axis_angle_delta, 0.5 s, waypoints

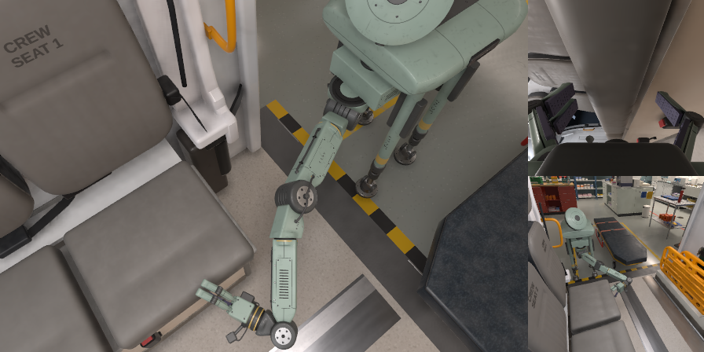R 907 189 450, 45 -89 0, 0 0 -100, 119. Camera 870 437 1524, -26 -36 -90, -80 60 -1

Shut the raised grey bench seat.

position: -3.4 6.1 1.8; rotation: 0.99 0.02 -0.11 2.9
